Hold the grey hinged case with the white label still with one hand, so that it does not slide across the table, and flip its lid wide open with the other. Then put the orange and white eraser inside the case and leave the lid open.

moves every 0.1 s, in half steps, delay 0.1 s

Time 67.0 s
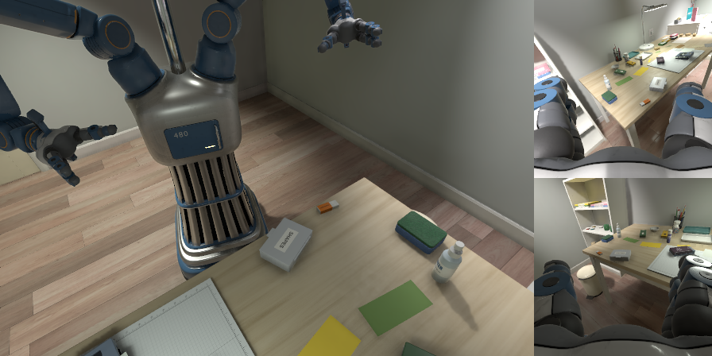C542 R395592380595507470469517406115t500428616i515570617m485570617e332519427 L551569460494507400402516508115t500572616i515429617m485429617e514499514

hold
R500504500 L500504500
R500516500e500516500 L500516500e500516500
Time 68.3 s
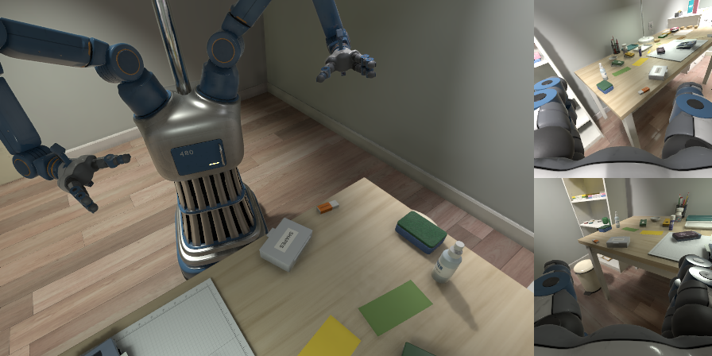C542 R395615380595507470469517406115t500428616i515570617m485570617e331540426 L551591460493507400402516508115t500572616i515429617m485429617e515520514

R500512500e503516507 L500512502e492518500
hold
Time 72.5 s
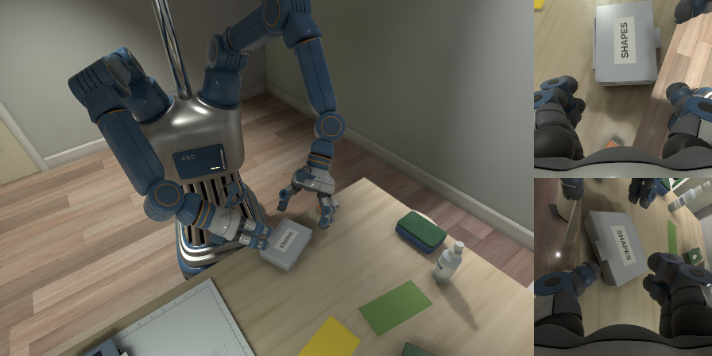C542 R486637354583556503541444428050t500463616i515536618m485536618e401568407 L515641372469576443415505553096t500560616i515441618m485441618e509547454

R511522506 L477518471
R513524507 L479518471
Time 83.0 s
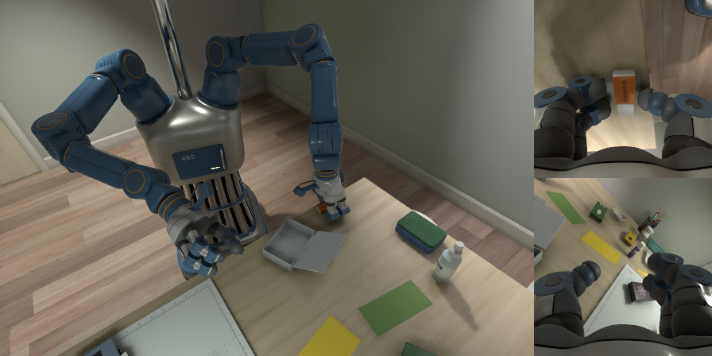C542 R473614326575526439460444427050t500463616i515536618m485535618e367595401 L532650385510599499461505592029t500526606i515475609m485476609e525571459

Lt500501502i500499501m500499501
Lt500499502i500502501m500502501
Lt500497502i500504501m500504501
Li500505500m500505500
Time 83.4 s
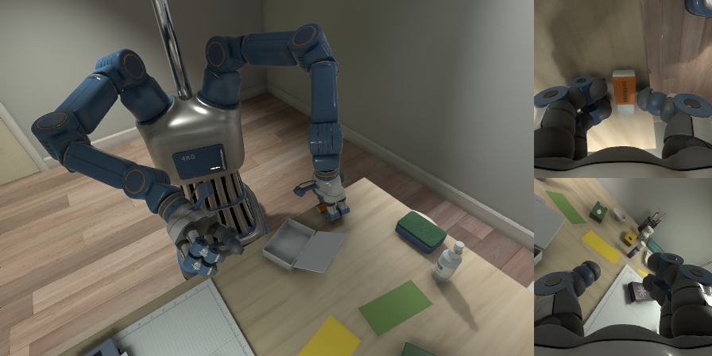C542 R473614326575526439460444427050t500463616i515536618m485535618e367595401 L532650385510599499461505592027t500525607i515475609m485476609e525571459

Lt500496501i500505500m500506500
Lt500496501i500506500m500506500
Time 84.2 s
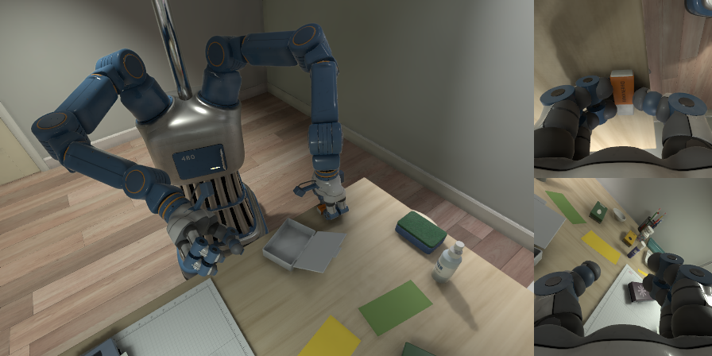C542 R473614326575526439460445427050t500463616i515536618m485535618e367595401 L532650385510599499461505592017t500521607i515481609m485482610e525571459

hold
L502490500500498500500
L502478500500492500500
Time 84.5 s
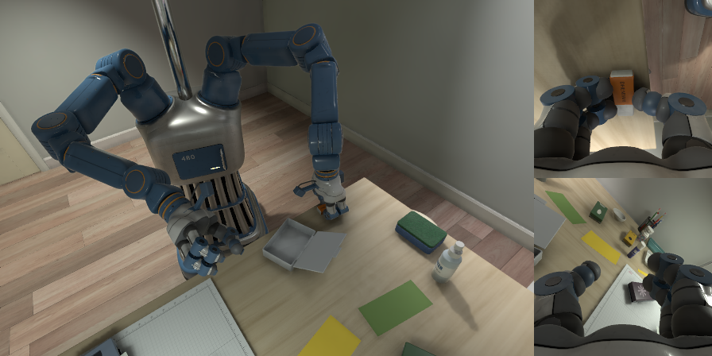C542 R473614326575526439460445427050t500463616i515536618m485535618e367595401 L532650385510599499461505592017t500521607i515481609m485482609e525571459

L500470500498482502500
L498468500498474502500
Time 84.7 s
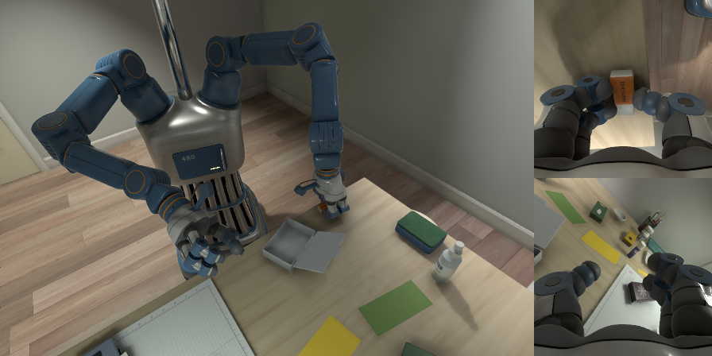C542 R473614326575526439460445427050t500463616i515536618m485535618e367595401 L533648385510599499459505591017t500521607i515481609m485482609e525570459

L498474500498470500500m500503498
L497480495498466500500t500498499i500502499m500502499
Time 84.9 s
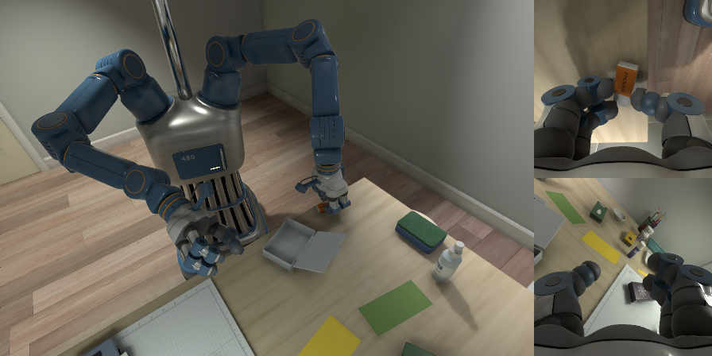C542 R473614326575526439460444427050t500463616i515536618m485535618e367595401 L532645385510600499450505586013t500519606i515483608m485484608e525568460

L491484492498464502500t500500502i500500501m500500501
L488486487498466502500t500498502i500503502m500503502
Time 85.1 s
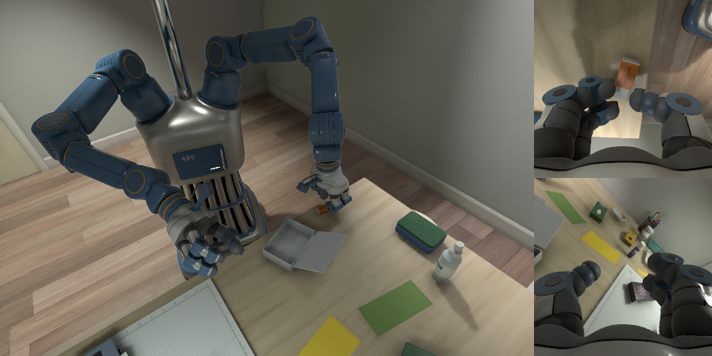C542 R473614326575526439460445427050t500463616i515536618m485535618e367595401 L532643385510600500440506579011t500518606i515484608m485485608e524567459

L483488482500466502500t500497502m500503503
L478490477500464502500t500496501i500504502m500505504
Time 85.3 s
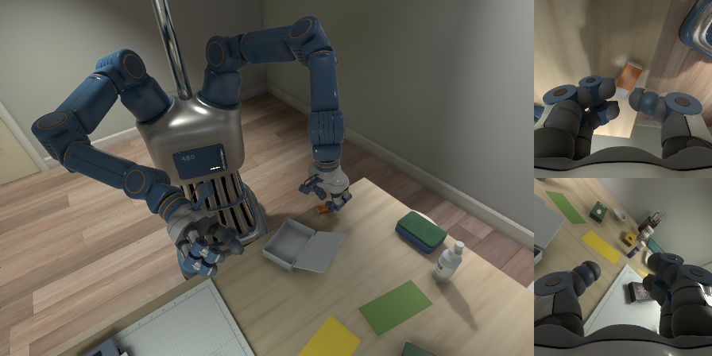C542 R473614326575526439460444427050t500463616i515536618m485535618e367595401 L531641383509600500430506571011t500518607i515484609m485485609e523567458

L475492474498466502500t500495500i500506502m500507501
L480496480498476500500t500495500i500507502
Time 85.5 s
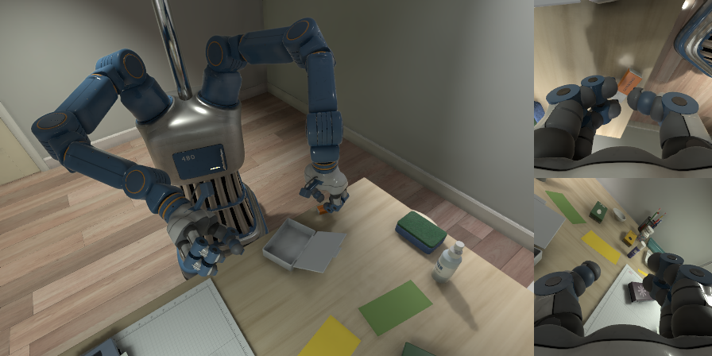C542 R473614326575526439460445427050t500463616i515536618m485535618e367595401 L529640381508600501420506560006t500515608i515486610m485487611e521567455

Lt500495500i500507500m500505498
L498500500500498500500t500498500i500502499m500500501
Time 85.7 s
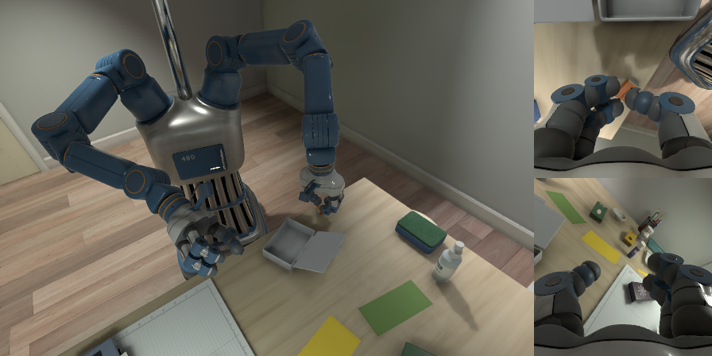C542 R473614326575526439460445427050t500463616i515536618m485535618e367595401 L526640378508600501415506552000t500513608i515489612m485491612e519567453

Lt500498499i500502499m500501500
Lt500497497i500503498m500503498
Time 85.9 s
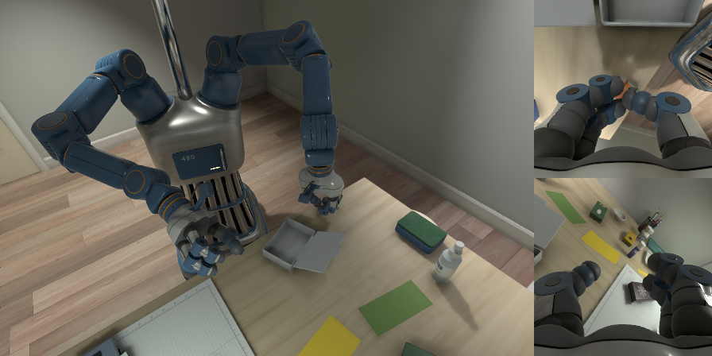C542 R473614326575526439460445427050t500463616i515536618m485535618e367595401 L526640378508600501414506551000t500511608i515492612m485492611e518568453

L500498502500502500500t500498498i500502499m500502498
L503500505500508500500t500507500i500493500m500493499
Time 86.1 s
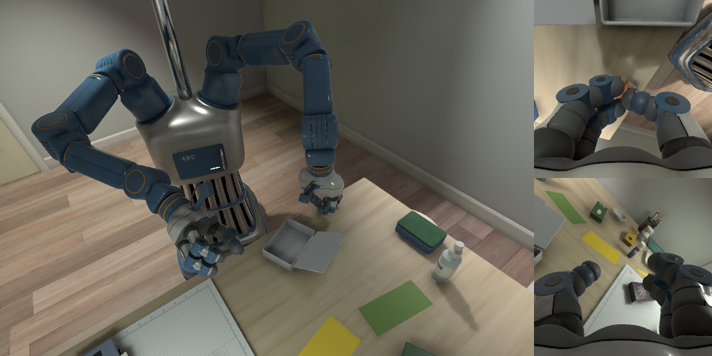C542 R473614326575526439460445427050t500463616i515536618m485535618e367595401 L526640378508600501414506551000t500510607i515493611m485493611e518568453

L509500508500516502500t500517502i500483500m500487499
L512500513500524502500t500518501i500482500m500480501
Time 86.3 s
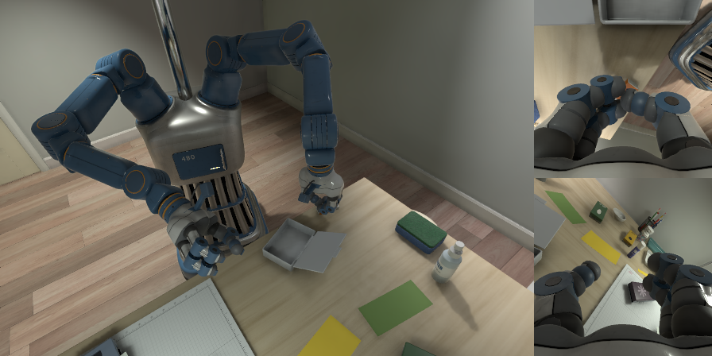C542 R473614326575526439460445427050t500463616i515536618m485535618e367595401 L526640378508600501416506553000t500510606i515493610m485493610e519567453

L515500515500530502500t500514501i500485501m500485501
L515502515499532504500i500490499m500488500
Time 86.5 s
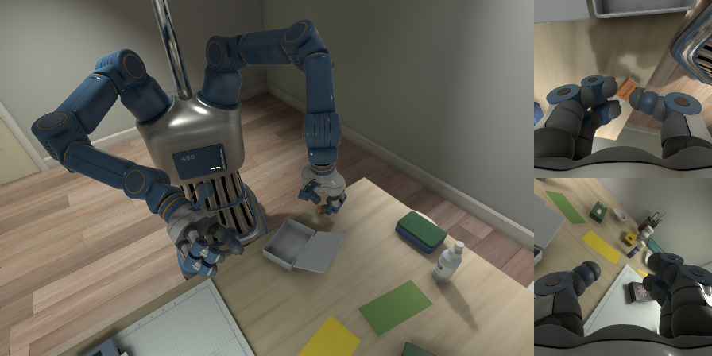C542 R473614326575526439460445427050t500463616i515536618m485535618e367595401 L528640380507600501420505560015t500521608i515483610m485484610e520567455

L513504515499534504500i500494499
L512506513499534504500t500502500
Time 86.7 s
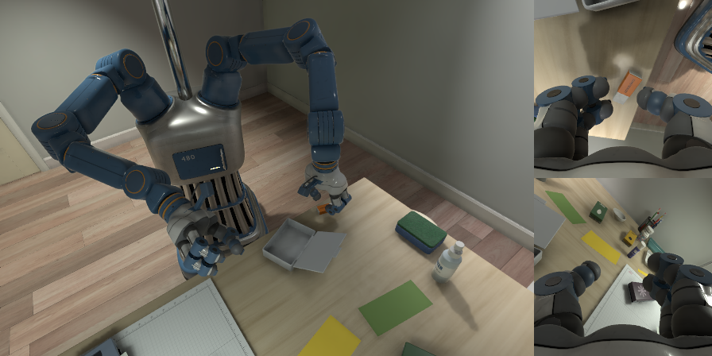C542 R473614326575526439460445427050t500463616i515536618m485535618e367595401 L529640381506600499428505570029t500527608i515476610m485476610e522567457

L512506511500534502500
L509510508500534502500
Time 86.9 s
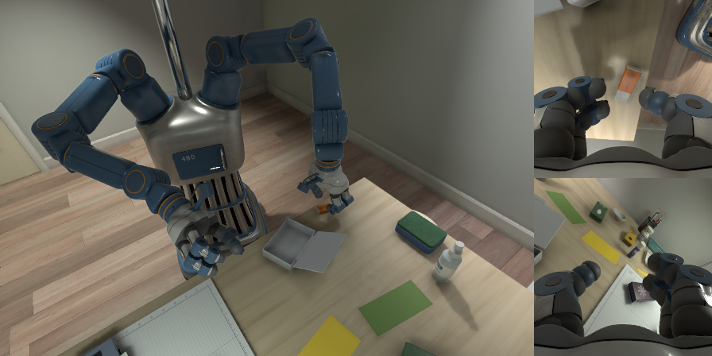C542 R473614326575526439460445427050t500463616i515536618m485535618e367595401 L531641383505600498438504578033t500528608i515473609m485473610e524568459

L505512507499532504500
L503512505499530504500
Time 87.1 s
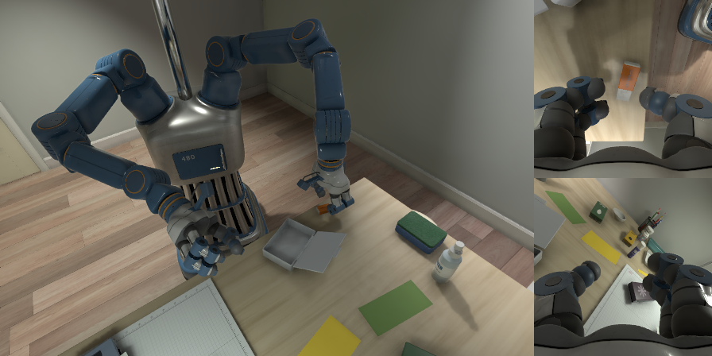C542 R473614326575526439460445427050t500463616i515536618m485535618e367595401 L532642384504600498449504586034t500529608i515473609m485472610e525569460

L502510502502526502500
L502508502502520500500
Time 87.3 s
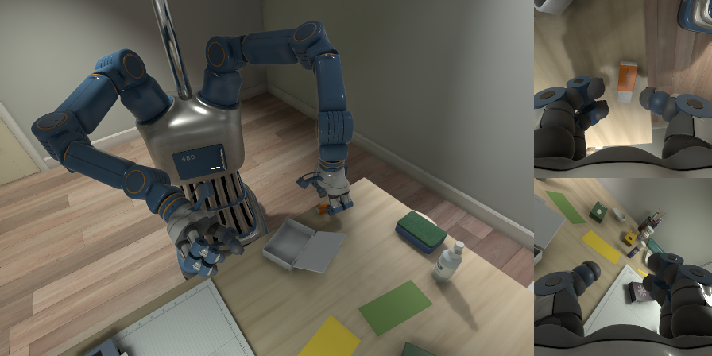C542 R473614326575526439460445427050t500463616i515536618m485535618e367595401 L532643384502600497459503591034t500529608i515473609m485472610e526570460

L500506500500512500500
hold
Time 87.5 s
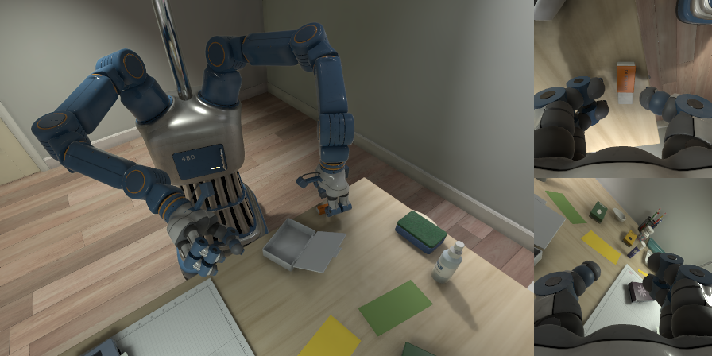C542 R473614326575526439460445427050t500463616i515536618m485535618e367595401 L532645384501600498466502594034t500529608i515473609m485472610e526571460

hold
hold
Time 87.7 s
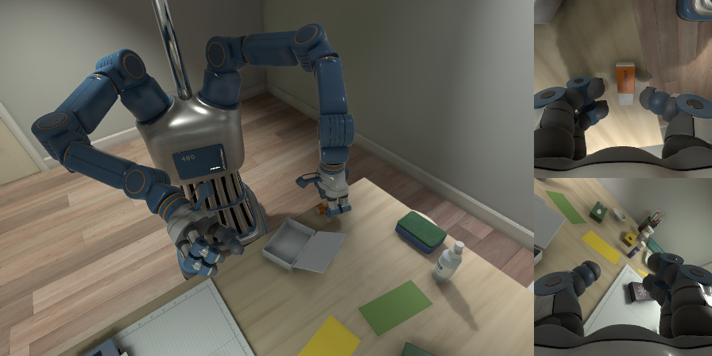C542 R473614326575526439460445427050t500463616i515536618m485535618e367595401 L532645384501600498468503595034t500529608i515473609m485472610e526572460

hold
hold
L500498502
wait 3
L498510502500504500500t500499500m500501500
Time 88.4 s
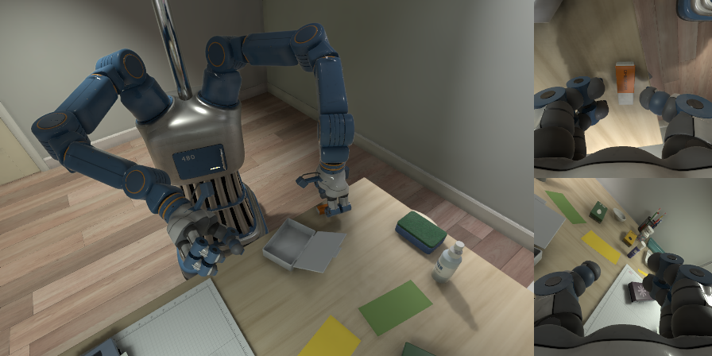C542 R473614326575526439460445427050t500463616i515536618m485535618e367595401 L532645384501600498468503595034t500529608i515473609m485472610e526571460

L498522502500506500500t500497499i500502499m500502499
L498528502t500499500i500501500m500501500
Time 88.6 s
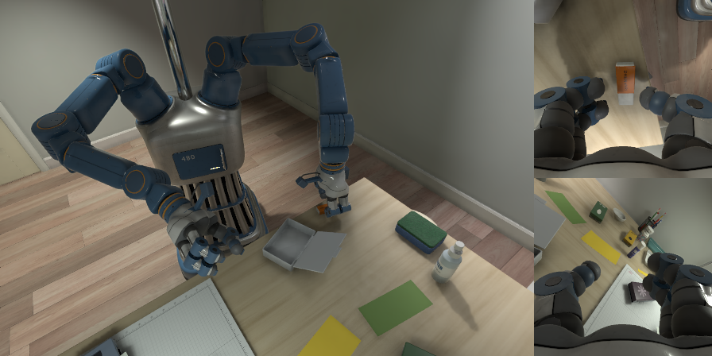C542 R473614326575526439460445427050t500463616i515536618m485535618e367595401 L532646384501600498469503595034t500529608i515473609m485472610e526572460

L500526502t500498499i500502499m500502499
L500516502t500499500i500501500m500501500
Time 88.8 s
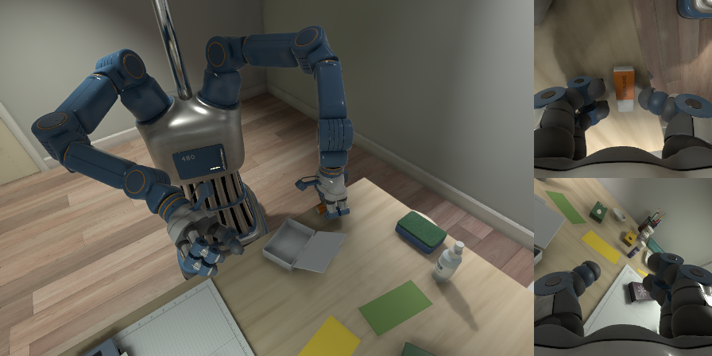C542 R473614326575526439460445427050t500463616i515536618m485535618e367595401 L532649384501600498471502596032t500527608i515473609m485473609e526573460

hold
Lt500498499i500502499m500502499
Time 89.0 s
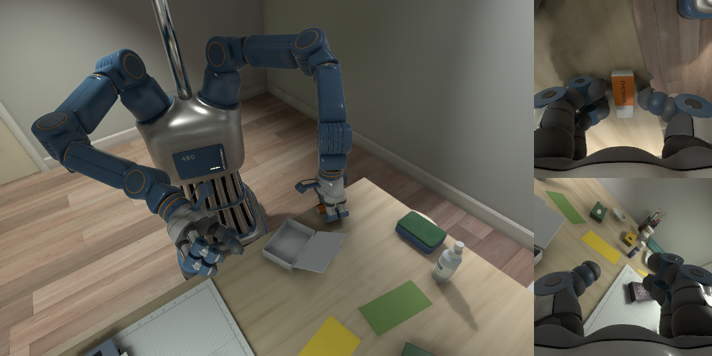C542 R473614326575526439460445427050t500463616i515536618m485535618e367595401 L532650385501600498471502596030t500527607i515474609m485474609e526574460

Lt500501501i500500501m500501500
Lt500499501i500502500m500502500
Lt500497502i500504501m500504501
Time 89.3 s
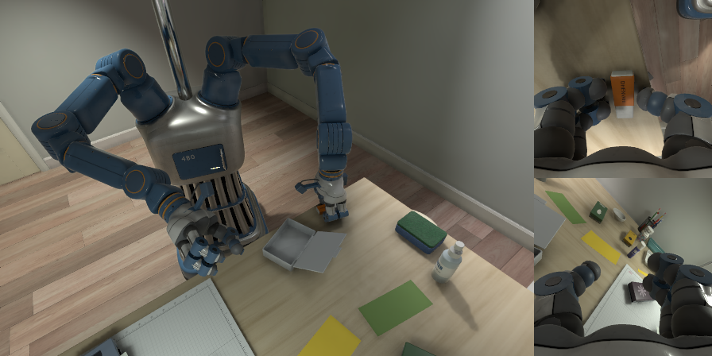C542 R473614326575526439460445427050t500463616i515536618m485535618e367595401 L532651385501600498471502596029t500526607i515475609m485475609e526574460

Lt500497501
Lt500496501i500505500m500505500
